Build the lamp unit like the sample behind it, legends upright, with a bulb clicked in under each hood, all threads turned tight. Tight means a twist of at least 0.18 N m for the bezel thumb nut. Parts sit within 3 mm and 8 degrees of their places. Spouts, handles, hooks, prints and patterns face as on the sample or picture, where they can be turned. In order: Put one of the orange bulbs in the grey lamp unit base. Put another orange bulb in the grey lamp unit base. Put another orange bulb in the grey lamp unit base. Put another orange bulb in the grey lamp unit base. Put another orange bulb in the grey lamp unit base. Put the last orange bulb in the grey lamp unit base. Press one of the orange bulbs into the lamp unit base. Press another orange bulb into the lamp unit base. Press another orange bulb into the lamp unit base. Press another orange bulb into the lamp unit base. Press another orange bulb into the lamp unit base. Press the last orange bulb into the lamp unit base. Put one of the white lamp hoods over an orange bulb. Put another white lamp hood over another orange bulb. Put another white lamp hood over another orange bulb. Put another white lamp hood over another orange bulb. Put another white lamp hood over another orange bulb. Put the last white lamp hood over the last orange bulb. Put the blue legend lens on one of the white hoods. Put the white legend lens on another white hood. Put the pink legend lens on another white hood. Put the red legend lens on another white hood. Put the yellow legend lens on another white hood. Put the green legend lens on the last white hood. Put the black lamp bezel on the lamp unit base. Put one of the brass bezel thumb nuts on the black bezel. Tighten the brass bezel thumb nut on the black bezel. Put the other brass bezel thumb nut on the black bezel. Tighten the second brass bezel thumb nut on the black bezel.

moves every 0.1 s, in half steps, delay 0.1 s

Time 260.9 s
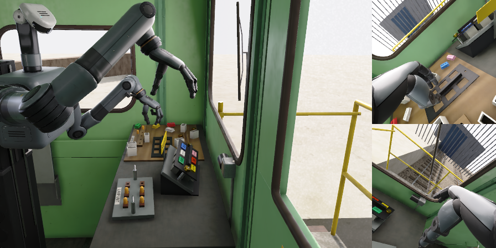C518 R493554487499600500600501496096t517487622i529606623m506607625r482607621e424549424 L458625636501600499400501507023t517473624i525434625m506433625r487460567e366629620

L452534589502482502500
L449534587500480502500
L447534588500480500500
L443534586500482500500
L442534580500486502500
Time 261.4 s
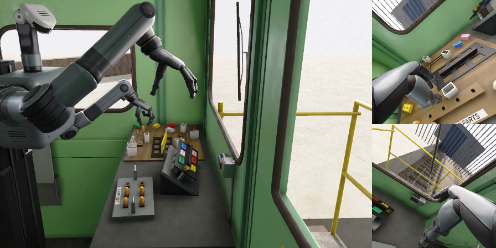C518 R493554487499600500600501496096t517487622i529606623m506607625r482607621e424549424 L445634660501600500401501490023t517473624i525434625m506433625r487460567e356629618

L445530574502490502500
L453526562502492500500
L463520546
L474512528
L488506514
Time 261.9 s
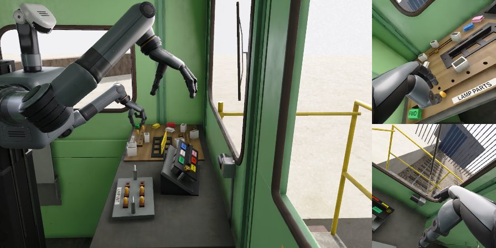C518 R493554487499600500600501496096t517487622i529606623m506607625r482607621e424549424 L432641677500600500402500482023t517473624i525434625m506433625r487460567e350627617

hold
hold
hold
L505504493
L508510487
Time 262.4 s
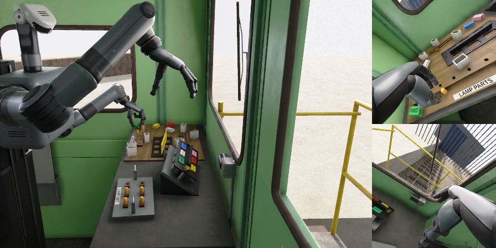C518 R493554487499600500600501496096t517487622i529606623m506607625r482607621e424549424 L432642678500600500402500482023t517473624i525434625m506433625r487460567e349627617

L506518487
L505524493
L501526496e503510483
L500524498
L500518500
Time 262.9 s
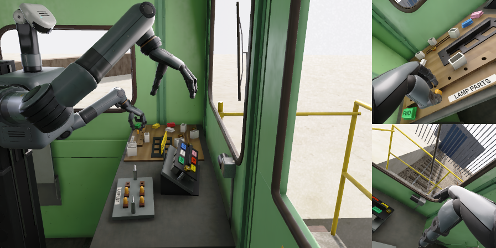C518 R493554487499600500600501496096t517487622i529606623m506607625r482607621e424549424 L433648676500600500402500482023t517473624i525434625m506433625r487460567e350629614

L500514500
hold
hold
hold
Lt500495500i499506500m500505500
hold
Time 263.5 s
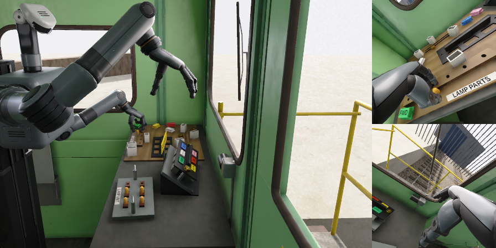C518 R493554487499600500600501496096t517487622i529606623m506607625r482607621e424549425 L433649676500600500402500482023t517473624i525434625m506433625r487460567e350629613

Lt500495500i499507500m500506500
Lt500495500i499507500m500506500
Lt500495500i499507500m500506500
Lt500495500i499507500m500506500
Lt499500500m500503500
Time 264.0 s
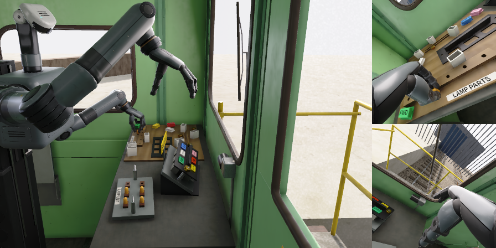C518 R493554487499600500600501496096t517487622i529606623m506607625r482607621e424549425 L433649676500600500402500482006t517466624i524445626m506442625r487460567e350629613

Lt500495498i500503498m500502498
Lt501490496i500504497m500503497r500500497
Lt501487496m500504498
L502490498t501491498i500503499m500503499r500500497
L505472493t501493498r500500497
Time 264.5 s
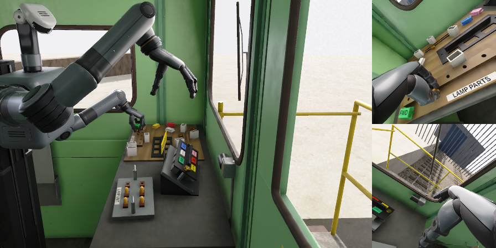C518 R493554487499600500600501496096t517487622i529606623m506607625r482607621e424549425 L433649676500600500402500482003t517464623i524446625m506442625r487460564e350629613

L519458477m500504498r500500497
L533452454502504500500r500500497
L546452434500508500500
L554456420500514500500t501492497i500504498m500504498r500500497
L557462412500520500500t501491497i500505498m500505498
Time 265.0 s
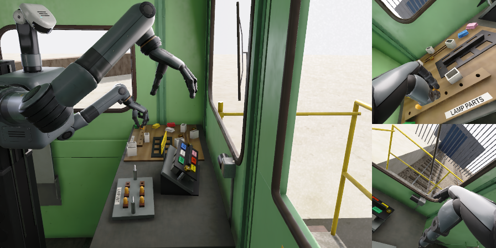C518 R493554487499600500600501496096t517487622i529606623m506607625r482607621e424549425 L441638664501600500401501486004t517465623i524446625m506443624r487460560e352629615

L554466408500524500500t501490497r500499498
L549468405498524500500t501489497r500499498
L545470404498524500500
L543472402500524500500t501491497r500499499
L538472399500524500500t501490497r500498499e539506502
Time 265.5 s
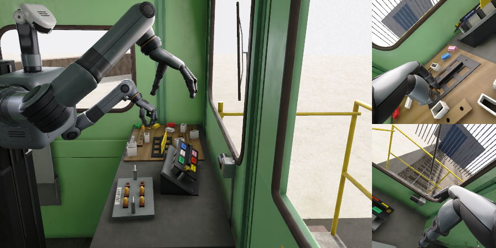C518 R493554487499600500600501496096t517487622i529606623m506607625r482607621e424549425 L454629639500600501400500507003t517464623i524446625m506443625r487459557e359630618

L534470397498522498500i500506498m500506497
L530472396498522498500
L521474405498522500500
L516478421500518500500e567528441
L511480429500516500500t500491497i500504498m500505498e596548365
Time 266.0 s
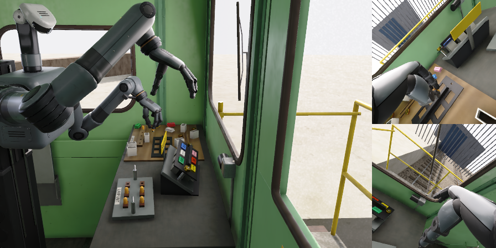C518 R493553487499600500600500496096t517487622i529606623m506607625r482607621e424549424 L462622611501600501404500529003t517464623i524446625m506443624r486457556e374633614

L511480419498518500500t500492498i500503499m500504499e604536329
L509480418498518500500t501491497i500504499m500505498e579510364
L504488447500512502500t501490497e539500431
Lt501489497i500506498m500506497
hold
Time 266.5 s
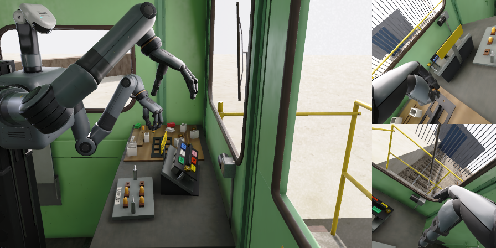C518 R493554486499600500600501496096t517487622i529606623m506607625r482607621e424549425 L464618595500600501408500539003t517464623i524446625m506443625r486457556e389637588

hold
L502500500i500505498
R501498496 L502496498
R500486498e500486500 L500486498t501491497i500504499m500505498e500486498
R498468502e500468500 L498470500e498468498
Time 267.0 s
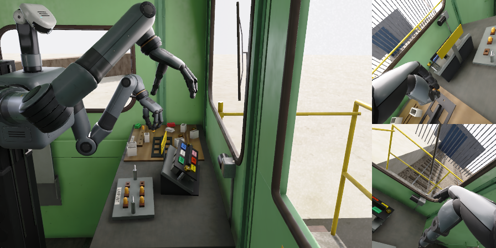C518 R493552486499600500600501496096t517487622i529606623m506607625r482607621e424548425 L464617596500600500408500539003t517464623i524446625m506443625r486457556e390636588

R498454502e500456500 L498454502e500456500
R498446500e500452502 L498446502e505454507
R500446500e500452502 L500446500e504454512
R500450500e500452502 L502450498e500456510
R500456500e500456500 L500456500e498456502
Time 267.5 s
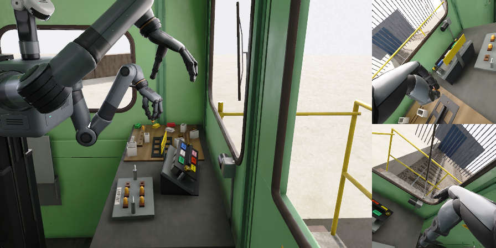C518 R493539487499600500600500496096t517487622i529606623m506607625r482607621e425536425 L464604596500600500408500539003t517464623i524446625m506443625r486457556e391624589

R500458500e500456500 L500456500e500456498
R500464500e498458498 L500462500e498458486
R500476500e497468496 L500476500e492466485
hold
hold
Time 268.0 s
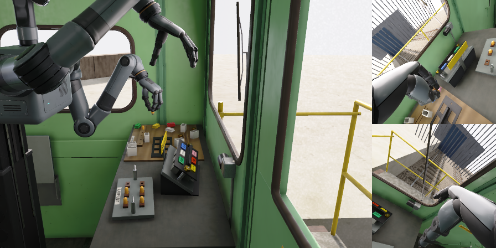C518 R493531487499600500600501496096t517487622i529606623m506607625r482607621e424527424 L464596596500600500408500539003t517464623i524446625m506443625r486457556e389614587

R500500500 L500500500
hold
hold
L507486493e507498521
L517476481e515494544
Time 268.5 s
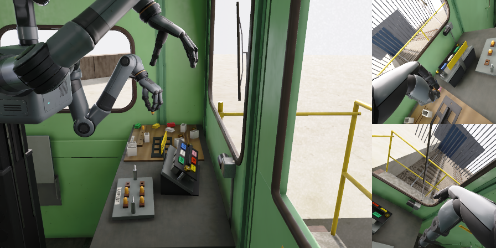C518 R493531487499600500600501496096t517487622i529606623m506607625r482607621e424527424 L464596596500600500408500539003t517464623i524446625m506443625r486457556e390614587

L534482462500502500500e518490560
L551492441500504498500e521486568
L559502426500510500500e529482564
L557508416498514500500t501489497i500505498m500506497e538482532
L552508407498516498500
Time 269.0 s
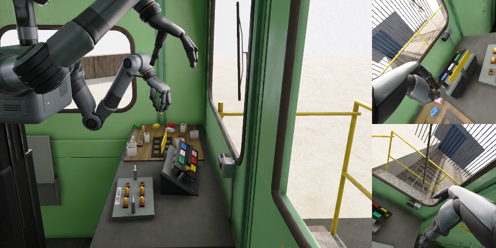C518 R493531487499600500600501496096t517487622i529606623m506607625r482607621e424527424 L475593582500600501410499544003t517464623i524446625m506443625r486457556e396611602

L543508400500516498500
L526508397500516498500
L507508395498516498500
L483508397498516498500e511496494
L460512405500516500500e499500504
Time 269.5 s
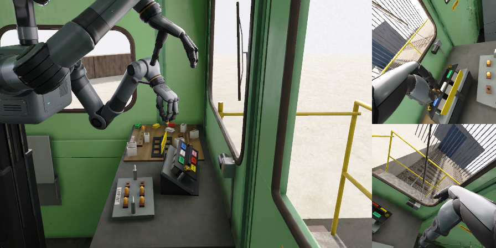C518 R493531487499600500600501496096t517487622i529606623m506607625r482607621e424527424 L482596555500600500418500557003t517464624i524446625m506443625r486457556e405608598

L440522418500516500500e480510499
L430530428498516500500
L428546443498516500500
L430564457498518500500e425522502
L436576466498518500500e416520507
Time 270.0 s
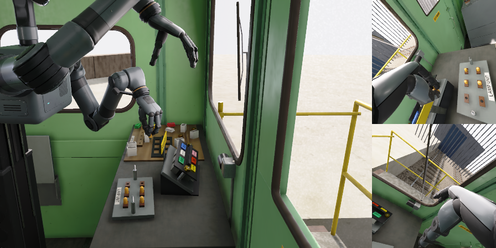C518 R493531487499600500600501496096t517487622i529606623m506607625r482607621e424527425 L466605536500600500427500568003t517464624i524446625m506443625r486457556e399611599

L439582471498516500500e420512517
L441586475500516500500e425506526
L444586479500514500500
L453586483500510500500
L464582488
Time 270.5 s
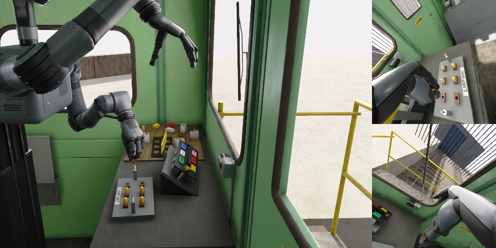C518 R493531487499600500600501496096t517487622i529606623m506607625r482607621e424527424 L449629528501600500438500578003t517464624i524446625m506443625r486457556e375613605

L477568494
L489552498
L498532500
L500518500
L500510500
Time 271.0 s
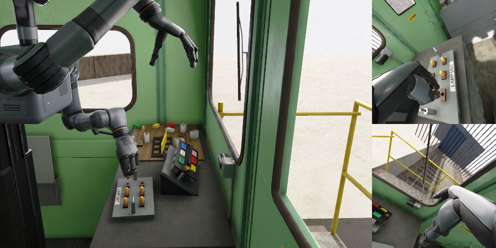C518 R493531487499600500600501496096t517487622i529606623m506607625r482607621e424527424 L446641527500600500438500579003t517464624i524446625m506443625r486457556e370613607

L500508500500502500500
L500504500
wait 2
L500500500
L498504498499500496500
L498506498
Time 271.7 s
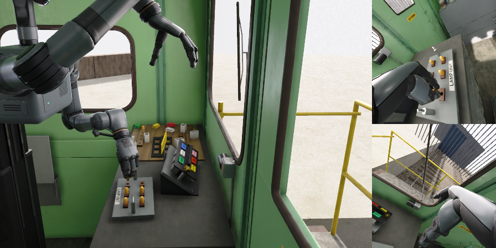C518 R493531487499600500600501496096t517487622i529606623m506607625r482607621e424527424 L446643527502600500439501579003t517464624i524446625m506443625r486457556e369613607

L496506501501500496500
L498506500501500496500
L500510500
L500510500
L500510500
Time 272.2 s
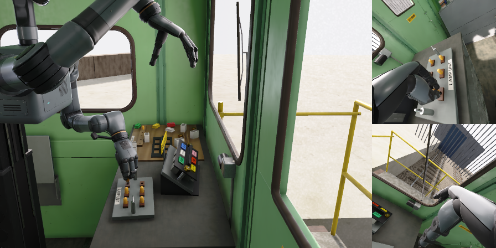C518 R493531487499600500600501496096t517487622i529606623m506607625r482607621e424527424 L446645527504600500439502579003t517464624i524446625m506443625r486457556e368612608

L500510500
L500510500
L500510500
L500500500
hold
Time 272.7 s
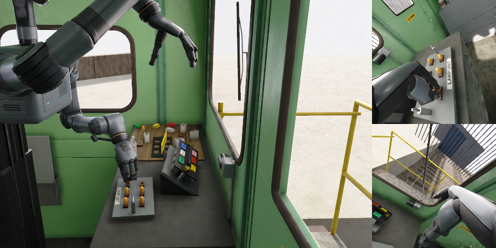C518 R493531487500600500600500496096t517487622i529606623m506607625r482607621e424527424 L446647527504600500439502579003t517464624i524446625m506443625r486457556e367612608

hold
hold
hold
hold
Lt501492497i500503499m500505498
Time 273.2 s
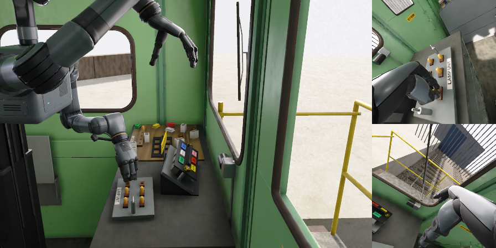C518 R493531487499600500600501496096t517487622i529606623m506607625r482607621e424527424 L446647527504600500439502579003t517464624i524446625m506443625r486457556e368612608

Lt500493497m500504498
L500502500
hold
L500502500
L500502502
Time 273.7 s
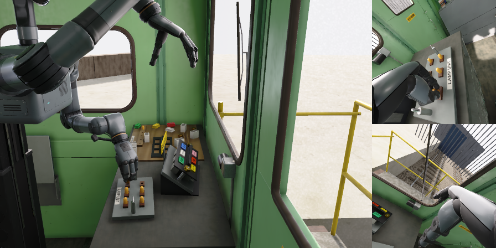C518 R493531487499600500600501496096t517487622i529606623m506607625r482607621e424527424 L446647527504600500439502579003t517465623i524446625m506443624r486457556e367612608

L500504502
hold
L498502500
L498502500
L498504498
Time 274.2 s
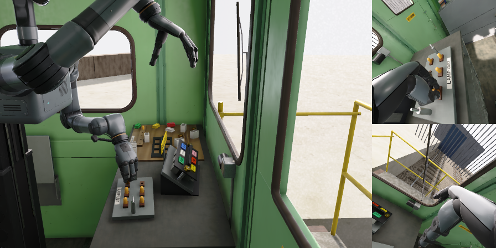C518 R493531487499600500600501496096t517487622i529606623m506607625r482607621e424527424 L446647527504600500439502579003t517464623i524446625m506442625r486457556e367612608

hold
L500502498
Lt501492498m500505498
L502502498t502490497i500504498
Lt502489497i500505498m500506497
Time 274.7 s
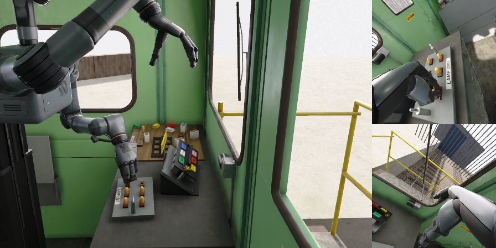C518 R493531487499600500600501496096t517487622i529606623m506607625r482607621e424527424 L446648527504600500439502579003t517464623i524446625m506442624r486457556e367612608

L504502501
hold
L503502504
L501502504
L499502504
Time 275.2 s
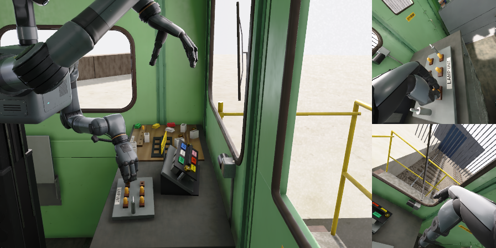C518 R493531487499600500600501496096t517487622i529606623m506607625r482607621e424527424 L446648527504600500439502579003t517464623i524446625m506443624r486457556e368612608

L498502502
L498502502
L496502501
L496502499
L497502496
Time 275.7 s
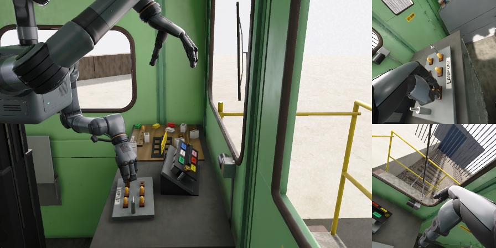C518 R493531487499600500600501496096t517487622i529606623m506607625r482607621e424527424 L445648527504600500439502579003t517463623i524446625m506442624r486457556e367612608

L499502496
L501502496
hold
L504500499
hold
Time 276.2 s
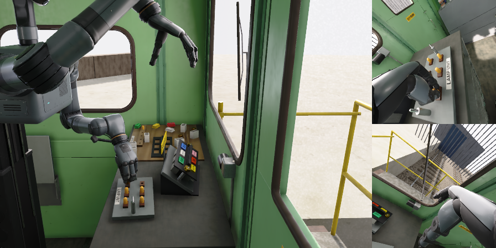C518 R493531487499600500600501496096t517487622i529606623m506607625r482607621e424527424 L446648527504600500439502579003t517463623i524446625m506442624r486457556e367612607

L504502501
L503502504
hold
L498502500t500490497
hold
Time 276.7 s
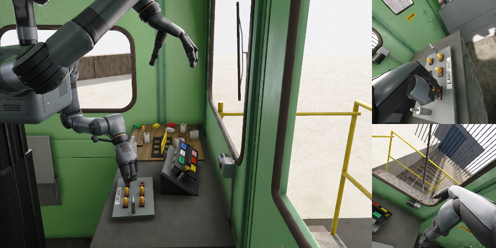C518 R493531487500600500600500496096t517487622i529606623m506607625r482607621e424527424 L446648527504600500439502579002t518463623i524446625m506443624r486457556e368612608

hold
hold
L500500500t500492497i500504498m500505498
Lt500497499i500502499m500502499
Lt500501500i500499500m500499500
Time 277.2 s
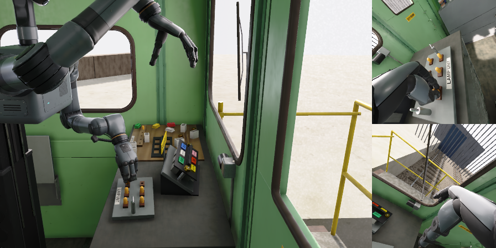C518 R493531487499600500600501496096t517487622i529606623m506607625r482607621e424527424 L446648527504600500439502579003t517464623i524446624m506442624r486457556e367612608

Lt500501500
Lt500502500i500498500m500498500
Lt500502500i500497500m500498500
Lt500505500i501494500m500495500
Lt500508500i501488500m500492500r500501505
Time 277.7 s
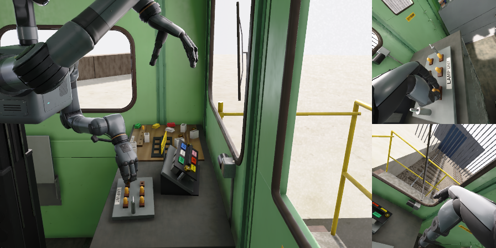C518 R493531487499600500600501496096t517487622i529606623m506607625r482607621e424527424 L446648527504600500439502579008t517467623i524443625m506440624r486457556e367612608

Lt500506500i501491500m500494500
Lm500497500r500501505
L500498500r500501505
L500484502r500501505
L499464506r500501504
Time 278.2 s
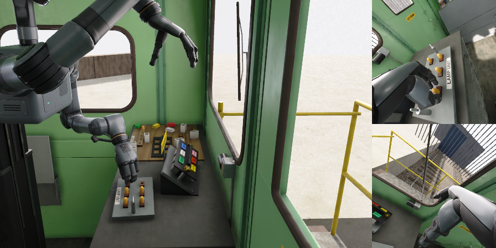C518 R493531487499600500600501496096t517487622i529606623m506607625r482607621e424527424 L446647527504600500439502579023t517473623i525433625m506433624r487459564e368612608

L500444524500498500500
L504432548500494500500r500501501
L504440574500488500500
L503460595500482500500
L503482609500480502500
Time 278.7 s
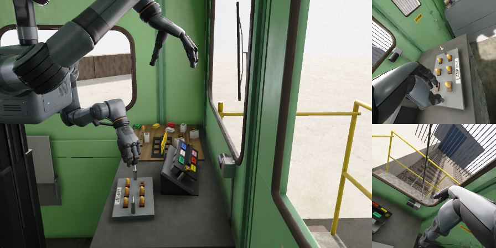C518 R493531487499600500600501496096t517487622i529606623m506607625r482607621e424527424 L447632542504600500433503574023t517473623i525433625m506433624r487460566e364609615

L504496613500478502500e441470536
L504502603500480500500e431482499
L504504586500482500500e422510417
L503504581502482500500e430526353
L501506591502480502500e452520344
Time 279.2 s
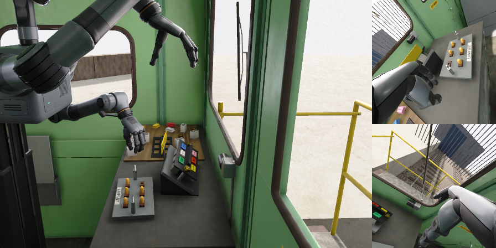C518 R493531487499600500600501496096t517487622i529606623m506607625r482607621e424527425 L448632569504600500421503561023t517473623i525433625m506433624r487460566e345608604

L498510604502478502500e478506398
L496512612500478502500e483494493
L496510616500476502500e481484560
L497508618500476502500e485482559
L496508616500476500500
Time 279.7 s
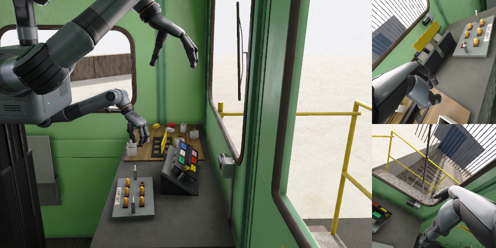C518 R493531487499600500600501496096t517487622i529606623m506607625r482607621e424527424 L447634595502600501411502545023t517473623i525433625m506433624r487460566e340607598

L495506610502478500500
L495506608502478502500
L493508610500476502500
L492510613500476500500
L490508615500476500500e511500516
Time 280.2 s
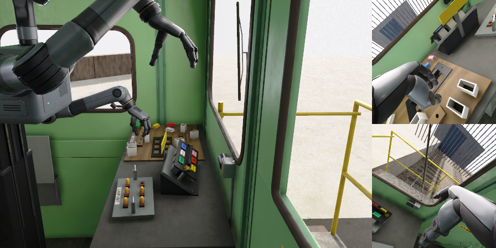C518 R493531486499600500600501496096t517487622i529606623m506607625r482607621e424527424 L446636625501600501403501525023t517473623i525433625m506433624r487460566e340605605

L490508613500478500500e515502520
L487508609500478500500e516500524
L487506609502476502500
L488508611500476502500
L486508614500478500500
